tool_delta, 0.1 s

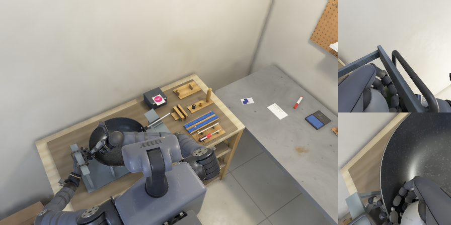R -387 1300 759, -81 49 -33, 11 68 73, 4, tips 16 31 106, 19 57 107, 6 44 67, -9 41 59, -21 40 54. L -390 1300 760, 82 -35 45, 53 14 -84, 0, tips 17 -36 106, 19 -54 108, 7 -44 65, -10 -43 57, -22 -41 52. Base. Camera 1478, 1 78 62, 100 -2 0

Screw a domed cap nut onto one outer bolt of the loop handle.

R499501500500501461501t501502500i499503500m500500505r500498503l501498503 L500500500500500500501t501497499i501504498m500500500r500500500l500500500 B500500500
